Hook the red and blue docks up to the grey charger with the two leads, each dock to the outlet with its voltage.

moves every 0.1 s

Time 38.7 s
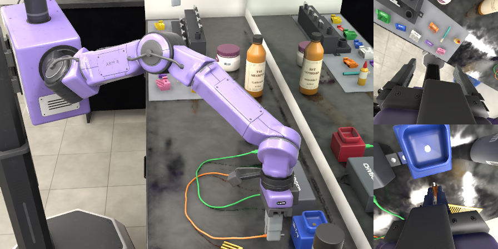C534 R545699437500599483506483402011e485617497 L483633632500600500542500409094e400580643

R513504501
hold
hold
hold
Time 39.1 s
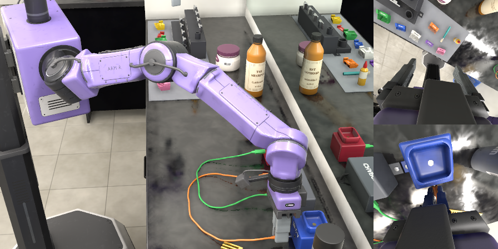C534 R549700437501599483507483402011e486621495 L483633632500600500542500409094e400580643

hold
hold
R502500500
R504499500
R505500500
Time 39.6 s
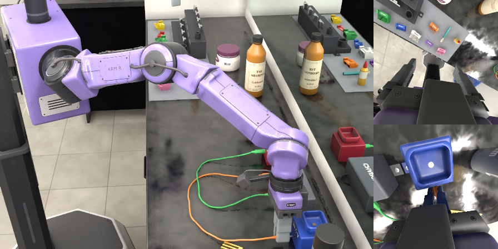C534 R550700437501599483507483402011e486621495 L483633632500600500542500409094e400580643

R506500501
R506500501
R506499501
R507500501
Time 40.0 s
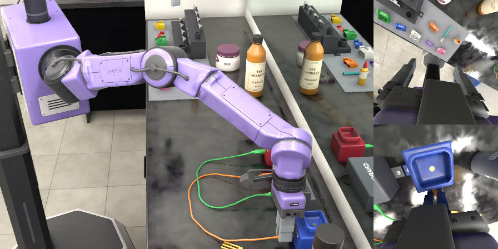C534 R551700437500599483507483402011e486624494 L483633632500600500542500409094e400580643

R509500501
R511500501
R512500501
R514500502 L502501500
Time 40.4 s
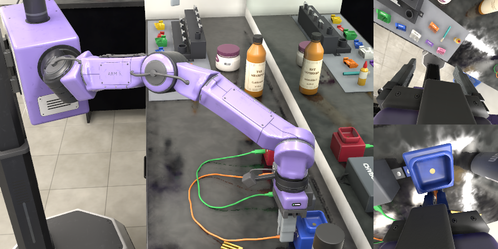C534 R552700437499599483508483402011e487627493 L483633632500600500542500409094e400580642

R515500502
L503501500
R511500501500499497500
R509500501
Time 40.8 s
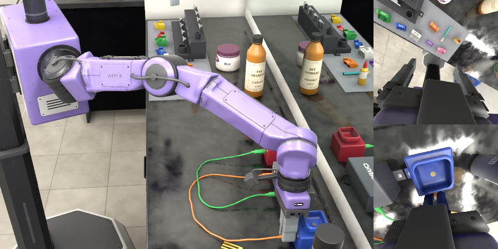C534 R553700437499599483508483402011e487629493 L482632632500600500542500409094e400580643

R507500501 L503501500
R505500501
R503500501
R501500501
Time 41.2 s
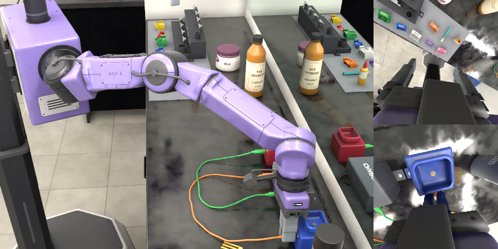C534 R553700437500599483508483402011e487626494 L483633632500600500542500409094e400580643

R499500501 L502501500
R498499501500500499500
L501500500
hold
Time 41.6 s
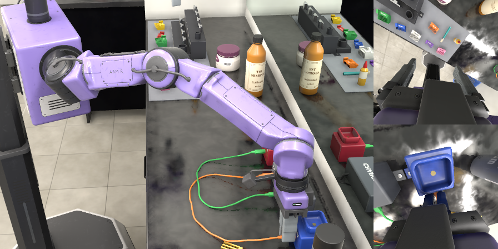C534 R553700437502598483508483402011e487624495 L484633632500600500542500409094e400580643

hold
hold
R499499501500500500500 B500500500
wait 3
R499499501500500500516
hold
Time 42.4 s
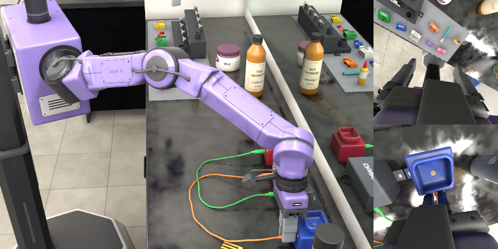C534 R553700437502598483507483402026e487624495 L483633632500600500542500409094e400580643

hold
hold
R499498500
R496493501
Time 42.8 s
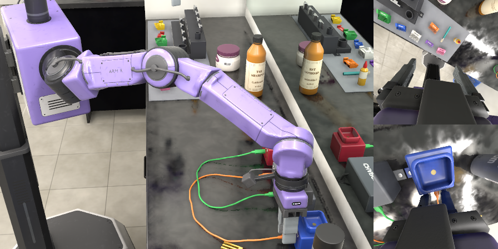C534 R553700437502598483507483402027e487624495 L483633632500600500542500409094e400580643

R491484502501500500533
R484472503502500500500
R475462502504500501500 L499500500
R463456500506500501500
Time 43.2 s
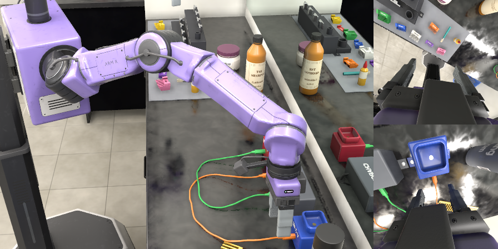C534 R547690438502599486508486401060e483615496 L483633632500600500542500409094e400580643

R455455498509500501500
R453458496510500501500
R458465496510500501500
R469475497507500502500
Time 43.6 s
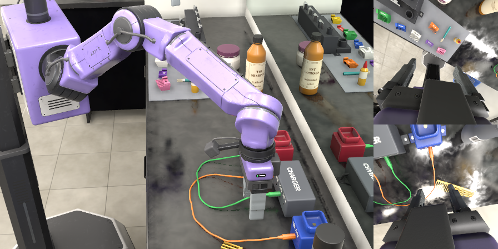C534 R531675437502600497508497400060e472600494 L483633632500600500542500409094e400580643

R481485499505500502500
R491493500
R497498500
hold
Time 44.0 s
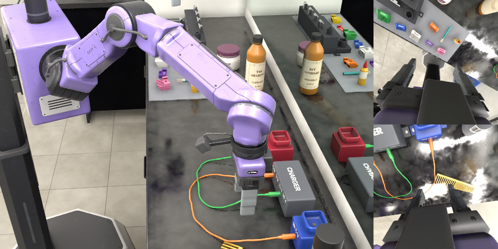C534 R528673437500600500508500400060e469597493 L483633632500600500542500409094e400580643

hold
hold
hold
hold
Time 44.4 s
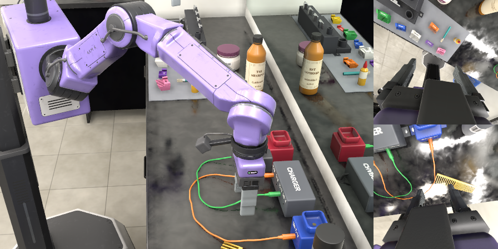C534 R528673437500600500508500400060e469597492 L483633632500600500542500409094e400580643

hold
hold
hold
hold
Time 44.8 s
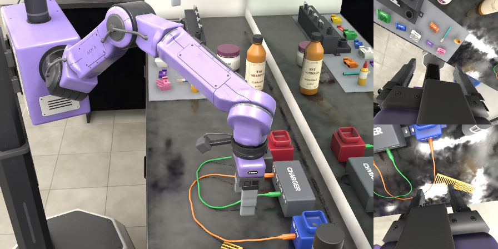C534 R528673436500600500508500400060e469597492 L483633632500600500542500409094e400580643

done
